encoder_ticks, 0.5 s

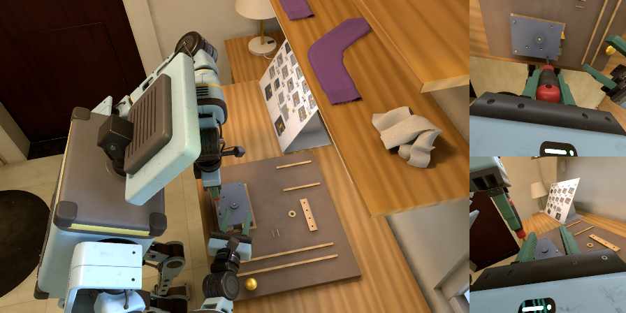R joints 93 71 -78 144 -141 2 -145, 388 -79 206, 33 94 -6, 94 -33 0, 46. L joints 156 16 -96 117 122 -79 94, 335 10 225, 0 0 -100, -5 -100 0, 33. Torso joints 358. Base. Camera 370 -632 1152, 3 63 -78, 99 -14 -7
3108,2857,1161,3684,443,2076,396,46,3821,2232,954,3385,3439,1150,3113,33,358,0,0,2048

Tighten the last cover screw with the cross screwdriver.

3106,2856,1161,3683,442,2075,396,46,3774,2229,977,3390,3406,1126,3138,20,359,0,0,2048
